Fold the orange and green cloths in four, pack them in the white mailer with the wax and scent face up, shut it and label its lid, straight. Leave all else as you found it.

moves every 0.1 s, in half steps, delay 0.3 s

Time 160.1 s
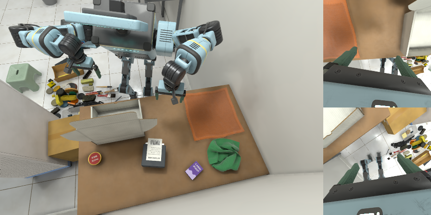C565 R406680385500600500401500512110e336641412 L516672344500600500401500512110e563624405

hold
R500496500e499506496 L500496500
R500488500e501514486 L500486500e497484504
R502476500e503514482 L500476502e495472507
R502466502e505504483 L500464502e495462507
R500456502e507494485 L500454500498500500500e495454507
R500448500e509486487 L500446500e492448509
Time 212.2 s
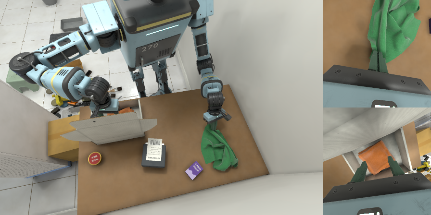C565 R449678322501599483400500491060e373629352 L590716332524587456412500452002e574692426

B465487555
B474491541
B485495523
L505504497
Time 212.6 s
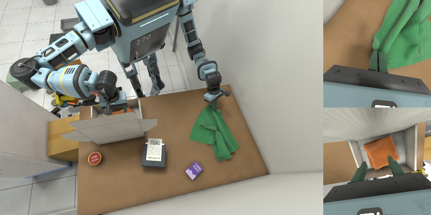C565 R456677329504598483404500473060e377629344 L594715363531586461422500438002e562692454

hold
hold
hold
hold
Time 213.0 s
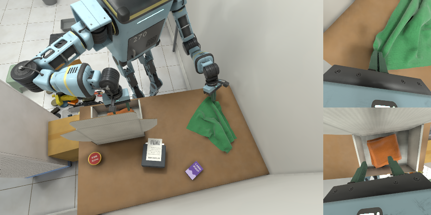C565 R458678329505598483404500471060e379629342 L595716367532587462424500436002e559692459

hold
hold
R544486523493488497496 L499500506
R587470547487476493500 L497500514
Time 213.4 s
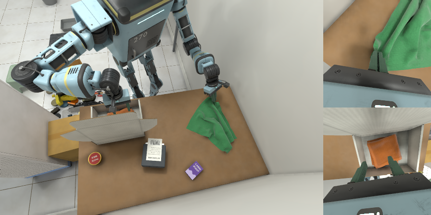C565 R458677329505598483404500471060e379629342 L594715367532587462424500436002e559692459

R605466555485470493496 L499502516
R605472549485470493500 L499502516
R604486541485472491496e608518460 L497502516
R606498531487474491500e608516470 L497500516500498500500
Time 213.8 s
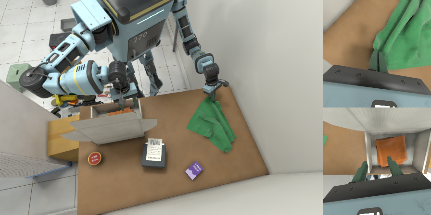C565 R472673337511597477409500458054e392632335 L594715369532586462424500436002e559693461

R610512519489474492496e602522479 L499500516
R616526510489474492500e596528488 L499500516
R614538502491474492496e586530496 L497504516
R613540497493476493500 L497498514
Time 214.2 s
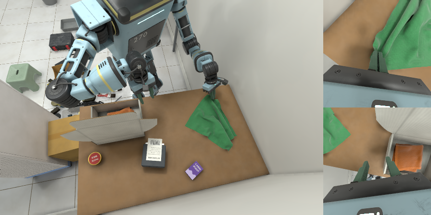C565 R499673344523593471421500438046e415637328 L594716373533586462424500435002e558695464

R613544497493476493496 L497502516
R615542498492476490500 L497500516
R615542498492476490496 L497500516500498500500
R607540496493476493500 L497500514
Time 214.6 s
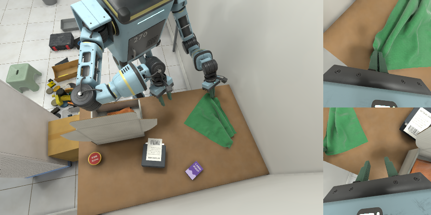C565 R520680344532590471432501427038e434643328 L593716376533586462424500435002e558696467

R566526497495484495496
R521510496
R500502498
hold
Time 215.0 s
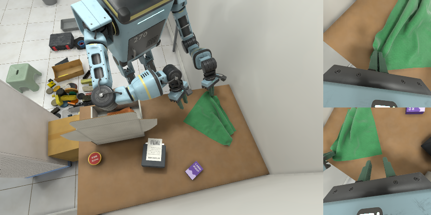C565 R541687344541587472444500417030e447648331 L593716379533586462425500434002e558697469

hold
hold
R520548483502524502500e530516512
R538596471503548505500e561538530
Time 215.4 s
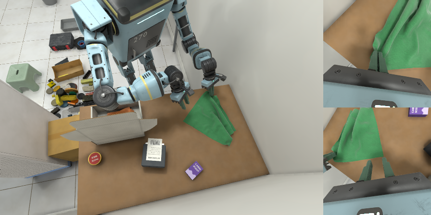C565 R541687344542587472444500417030e447648331 L592716379533586462425500434002e558697469

R549620469505558505500e577554546
R547606470504556503500e574548551 L502500500
R526568483502536502500
hold
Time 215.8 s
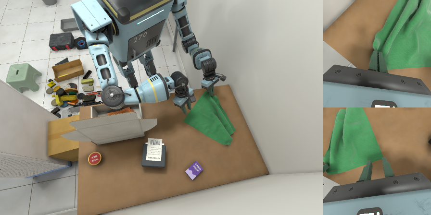C565 R550706338528589464420500439030e458655336 L593716379533586462425500434002e558697469

R500502498
hold
hold
R500502500
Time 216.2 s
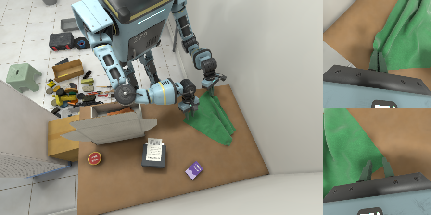C565 R552712336523589461414500448030e464658341 L592716379533586462425500434002e558697469

R500518498
R503536496
R503546494
R505542495
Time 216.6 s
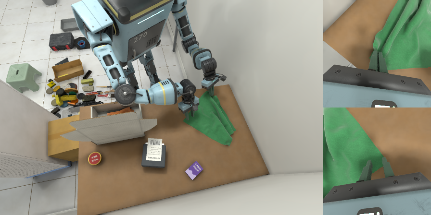C565 R552715336523589461414500448030e464659341 L592716379533586462425500434002e558697469

R502528498
R500512500
R498510500500500500497
hold
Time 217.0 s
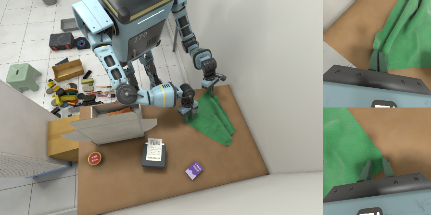C565 R553722335524589461414500448029e465663344 L592716379533586462425500434002e558697469

R498508500
hold
hold
hold
hold
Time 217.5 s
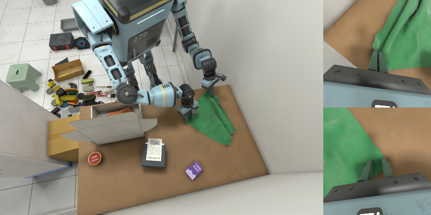C565 R553722335524589461414501448027e465663344 L592716379533586462425500434002e558697469

R502508502500500502490
R505508505502500500490
R507506505502500500490
R507506505500500500492
R507506505500500502494
R505506505
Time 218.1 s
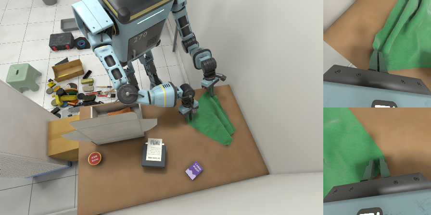C565 R554722336524589461414501448011e465663344 L592716379533586462425500434002e558697469

R504502503
R502498500
hold
hold
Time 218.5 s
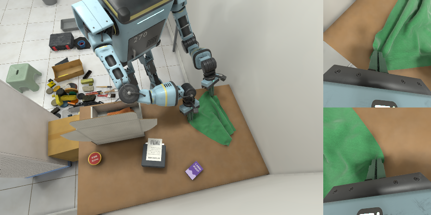C565 R555722337524589461414500448003e467663345 L592716379533586462425500434002e558697469

hold
hold
R498446502493496493500 L500452500495500495500
R497394504486490487500e476462467 L500404502488498489500
R495368505481488484500e475450462 L497382504483496484500
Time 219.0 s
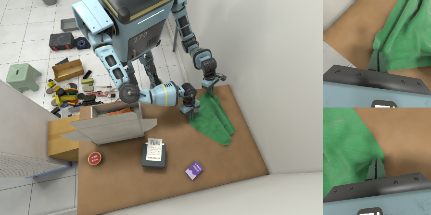C565 R555721337524589461414500448002e467663345 L592716379533586462425500434002e558697469

R490376510478488486500e476454467 L495388507483496484500
R489372514477486483500e475454471 L494382509483498482500
R487368516477486481500e477450473 L494378511481498482500
R484368517477486481500e478450475 L492378511479496482500
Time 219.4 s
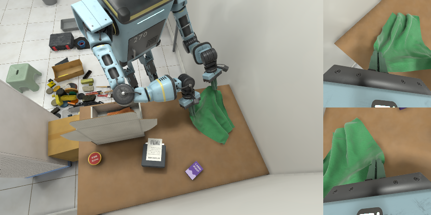C565 R553693339538579451420502440002e462654338 L592690380543577453426500433002e560695467

R482372519477486483500e481452480 L491384513481496482500
R484372517477486483500e483450482 L492382511481498482500
R487380516479486484500e485450485 L492390511481498484500
R492428511488492489500e491470492 L495434507488498489500
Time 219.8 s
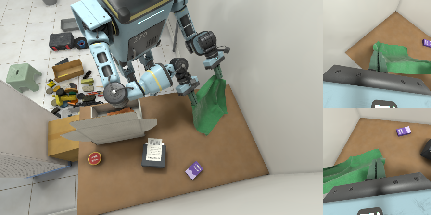C565 R550668342552565444426501433002e457644333 L590667382553564444427500431002e564691463

R497474504 L498478502
hold
hold
R500502500 L500500500
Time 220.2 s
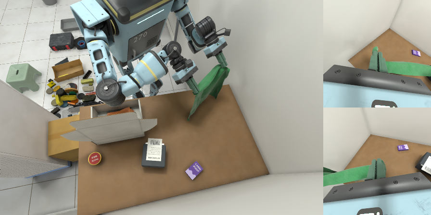C565 R548651345560555442431500428002e455637331 L588652384558554439428500431002e567686459

hold
hold
hold
hold
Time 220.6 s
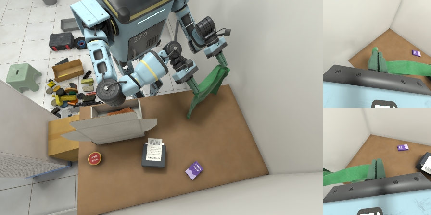C565 R548652345560555442431500428002e455637331 L589652384558554439428500431002e567686459

hold
hold
hold
hold
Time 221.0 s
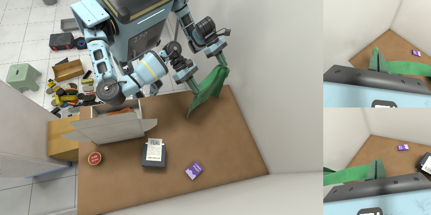C565 R548652345560555442430500428002e455637331 L589652384558554439428500431002e567686459

R523528474502500502500 L525526474504500503500
R546556450505500505500 L548552450505500505500
R559572438507500507500 L559568438507500507500
R559568440507498507500e520518510 L559566440509500508500
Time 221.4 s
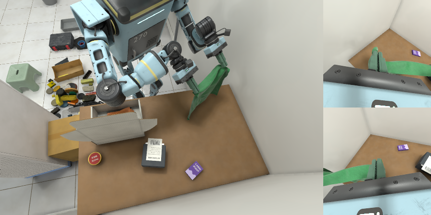C565 R551655341559556442430500428002e455638331 L592655380557556440428500431002e567686459

R556570442508498510500e526514513 L559568440509500508500
R556570442510500510500e535514517 L556572442508500510500
R558574444510500510500e542516523 L556574442510500510500
R553578445510500512500e548516528 L554576443512500511500
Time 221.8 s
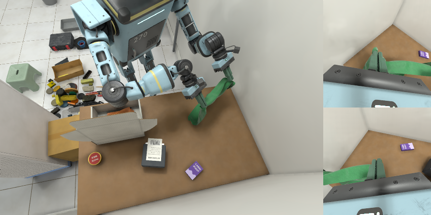C565 R562669330556562446431500428002e459642333 L603668369554562444428500430002e567686457

R551576449512500512500 L549574446512500512500
R545578458514500513500 L541578455514500513500
R525576478517498516500 L521578478517502516500
R500574502520498520500 L498576500520500520500
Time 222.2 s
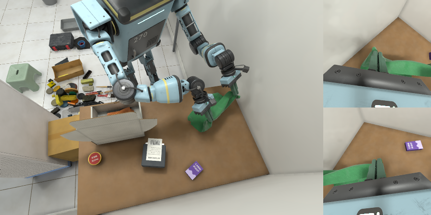C565 R574685318550571451430500428002e470646339 L615684356549572450428500430002e568680450

R477568526522500523500 L475568524522500523500
R463562542524500525500 L457562541526500525500
R456556548525500527500 L452558550528500526500
R456546547526500525500e505506505 L452546546526500523500
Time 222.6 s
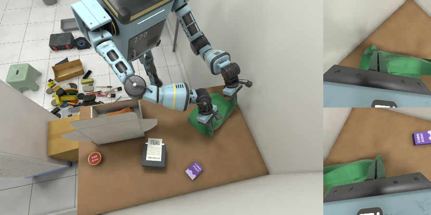C565 R574703318537586464431500428002e477649346 L614702357536586463428500430002e567677445

R472528531517502518500 L470528529515500515500
L488510510
L498502502502500502500
hold
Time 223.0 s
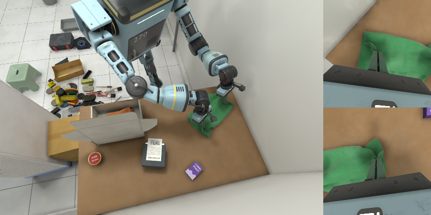C565 R567711326523595478431500428002e478651347 L606711364523594476428500431002e565679446

hold
hold
hold
hold
hold
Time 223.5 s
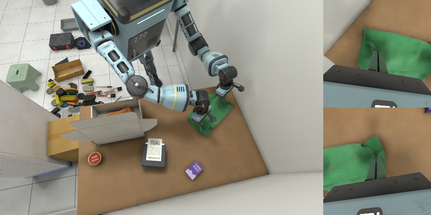C565 R567711326523595478430500428002e478651347 L606711364522595477428500431002e565679446

R500500498
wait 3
R495458505490500490500 L497458506490500490500
R490416510481500480500 L494414511481500482500
R483390513476498475500 L487388514476500477500e510518533
R480384519475498473500 L484382519474500475500
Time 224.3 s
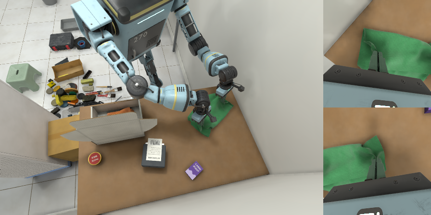C565 R567708326526593475430500428002e476651345 L606708365525593474428500431002e565680447

R477376522473500472500e450462462 L481376525473500472500
R474372530475500473500e457458469 L474374530473500472500
R467374534475500473500e464462477 L469374533472500474500
R464376538475500473500e469464482 L466374536472500474500
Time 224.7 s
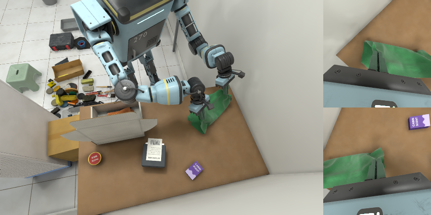C565 R562682330543580458431500428002e464644336 L602682369541580457428500431002e567684454

R464378538474500475500e476462485 L466378538472498474500
R464374538474500475500e480458486 L464374540472498474500
R470400531480500480500 L471400533480500480500
R482448517490500490500 L485448515490500490500
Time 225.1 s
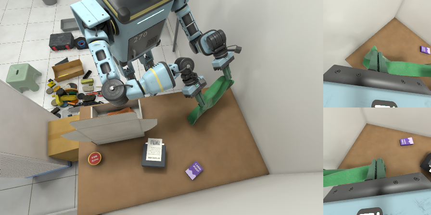C565 R556658337556563446431500428002e457636331 L596658376554563444428500431002e569683456

R497488504496500497500 L498488502
L503500496500500500500
hold
L500500500
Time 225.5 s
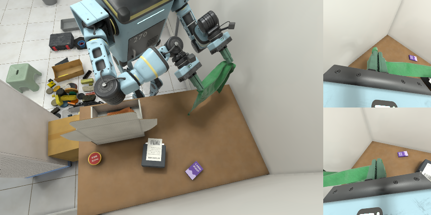C565 R550642342563548439431500428002e455632330 L591642382561549437428500430002e571681454

hold
hold
R502500502
hold
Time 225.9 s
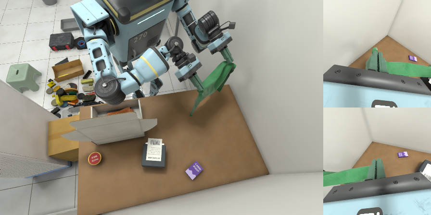C565 R550642342563548439431500428002e455632330 L591641382561549437428500430002e571681454

R500500500
hold
hold
hold
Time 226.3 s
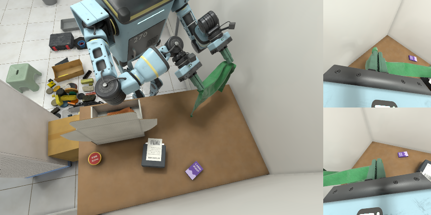C565 R550642342563548439431500428002e456632330 L591642381561549437428500430002e571681454

hold
hold
hold
hold
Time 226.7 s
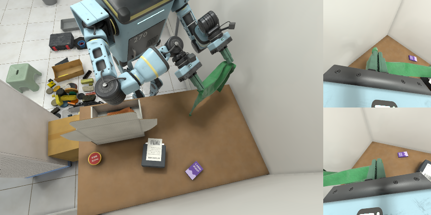C565 R550642342563548439431500428002e456632330 L591642381561549437428500430002e571681454

hold
hold
hold
hold
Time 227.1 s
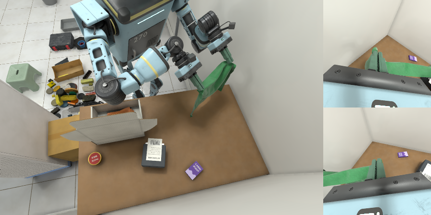C565 R550642342563548439431500428002e456632330 L591642381561549437428500430002e571681454

hold
hold
hold
hold
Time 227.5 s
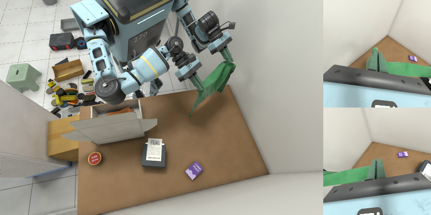C565 R550642342563548439431500428002e456632330 L591642381561549437428500430002e571681454

hold
hold
hold
hold
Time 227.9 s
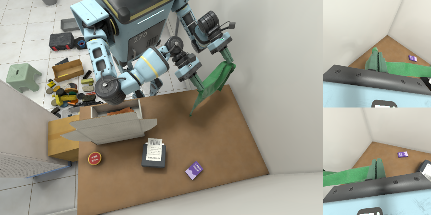C565 R550642342563548439431500428002e456632330 L591642381561549437428500430002e571681454

hold
hold
hold
hold
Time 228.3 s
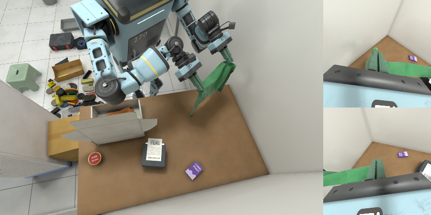C565 R550642342563548439431500428002e456632330 L591642381561549437428500430002e571681454

hold
hold
hold
hold
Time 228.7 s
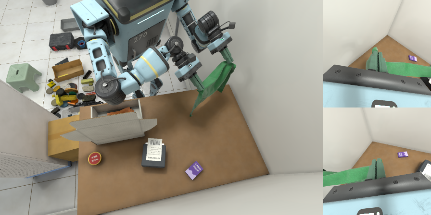C565 R550642342563548439431500428002e456632330 L591642381561549437428500430002e571681454

hold
hold
hold
R507518493509500508500 L505536493509500508500
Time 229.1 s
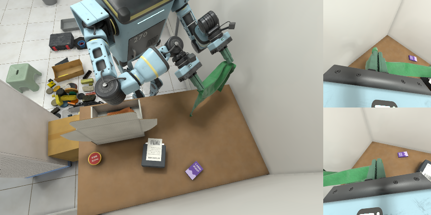C565 R550642342563548439431500428002e456632330 L591642381561549437428500430002e571681454

R515536485515500515500 L513572484515500515500
R530550469515500515500 L528580471515500515500
R543556455510500512500 L541566459510500510500
R551562447508500510500e518516510 L548562450509500508500
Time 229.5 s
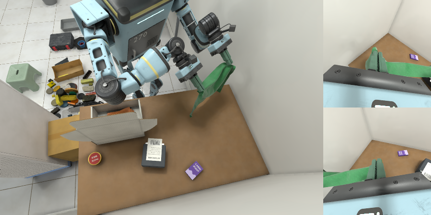C565 R552645341560555442431500428002e457632331 L592649380558556440428500430002e569683455

R553564445507500507500e522516510 L551564449507500505500
R553566447507500505500e526520513 L551564449505500505500
R551570447507498507500e531524516 L549566448507500507500
R551564447505498507500e535518521 L549562446507500505500
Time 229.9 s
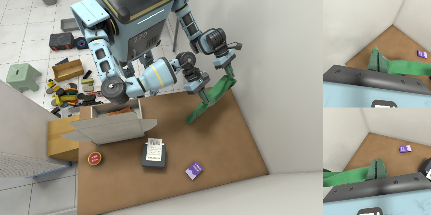C565 R562658330555563446430500428002e461636333 L602663370554563445428500430002e569683455

R551568449505500507500e542518526 L549566446507500505500
R551566449507500505500e549516532 L549566448507502507500
R550566451507500507500e554514537 L548566450507502507500
R543560457507500507500e555512541 L543560455507500507500
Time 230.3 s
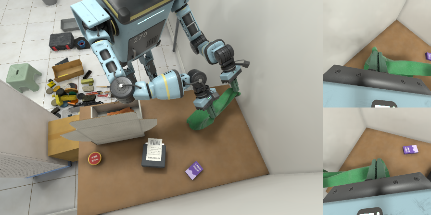C565 R575675317551570450431500428002e469640337 L614680357550570449428500430002e569680451

R537560465507500507500e558510548 L536558460507500507500
R523556476508500510500 L526552470509500508500
R504560499514498513500 L508558489514500513500
R484558521515500515500 L490556508515500515500
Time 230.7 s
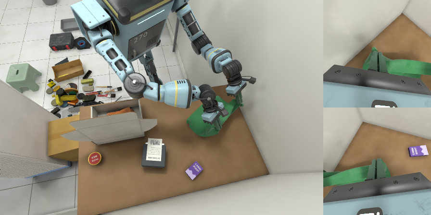C565 R584688308547576454430500428002e481643346 L623693348545576453428500430002e569673444

R466552536517500518500 L473548523517500516500
R452548550517500520500 L462540537519500518500
R444546558519500520500 L452534550519500520500
R441542562519500520500e468520477 L449530553519500518500
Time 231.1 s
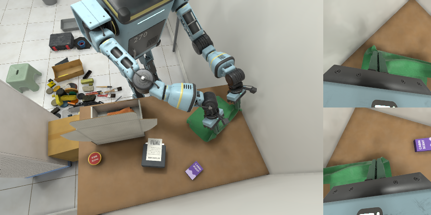C565 R579700313537586464431500428002e485646351 L620705350536586463428500430002e568670440

R443538560519500518500e469516480 L451528552519500518500
R456528547514500513500 L462520537514500513500
R479512522507500507500 L482508517507500505500
hold
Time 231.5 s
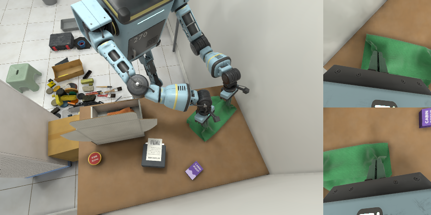C565 R569708325526593475431500428002e478651346 L610711360525593474428500431002e566676444

hold
hold
hold
hold
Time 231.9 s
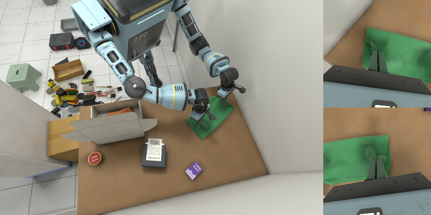C565 R566710328523595477431500428002e477652346 L608712362523595477428500431002e566677445

L500500498
hold
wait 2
R491512506 L493510507
R475532522498502498500 L482528521498498500500
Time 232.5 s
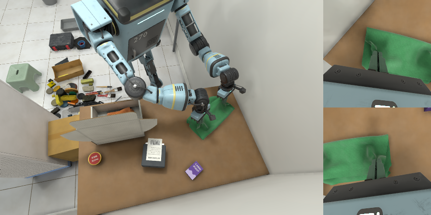C565 R566710328523595478431500428002e477652346 L608712362523595477428500431002e566677444

R461550531496504497500 L472542531496496497500
R461552535497502495500 L467544532
R470540527 L477534526496498497500
R485522513498500500500 L489518512
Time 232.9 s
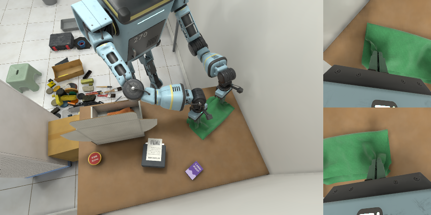C565 R560717333524594476430500429002e471656344 L604718367524594475429500430002e564683449

L498504502500500500500
R500502500 L500502500
R498504498500500500509 L502504502500500500509
R493502495 L505502505500500500500
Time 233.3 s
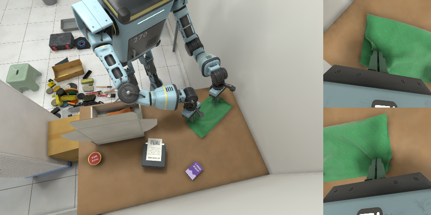C565 R557721335525593474430500429002e467660344 L602721369525593475429500429002e561688454

R490500490500500500515 L509500508500500500521
R492500490 L511500508
R491500492502500500511 L510502510500500500511
R489500492 L510500510
